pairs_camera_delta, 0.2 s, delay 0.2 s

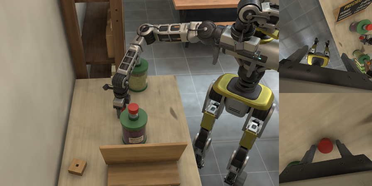R -90 93 1391, 1 72 70, 25 -68 69, 68. L 316 -90 919, 1 72 70, -83 -38 40, 110. Base. Camera 1053, -1 -72 -70

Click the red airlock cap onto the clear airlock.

R: position x=+0 y=+1 z=+1 rotation rx=+0.0 ry=-0.1 rz=+0.0 | L: position x=+0 y=+0 z=+0 | base forward=+0 left=+0 turn_left=+0.0
